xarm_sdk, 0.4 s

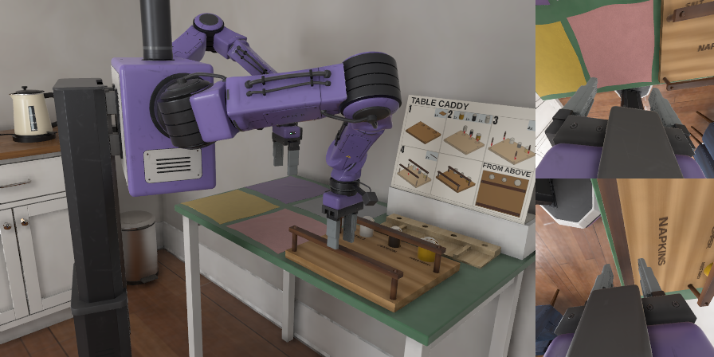R 438 -136 109, 0 0 -100, 94 35 0, 47. L 419 171 212, 0 0 -100, 1 -100 0, 94. Base. Camera -83 -1010 567, 34 89 -29, 94 -35 1
right.set_servo_cartesian([437.7, -135.7, 108.6, 179.9, -0.1, 110.6])
right.set_gripper_position(423)
left.set_servo_cartesian([418.7, 171.2, 211.6, 180.0, -0.1, 0.4])
left.set_gripper_position(850)
base.move(0.0, 0.0, 0.0)

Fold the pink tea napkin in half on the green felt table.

right.set_servo_cartesian([438.0, -135.8, 151.4, 179.9, -0.1, 110.6])
right.set_gripper_position(450)
left.set_servo_cartesian([418.6, 171.1, 211.7, 180.0, -0.1, 0.4])
base.move(-0.1, 0.0, 0.0)
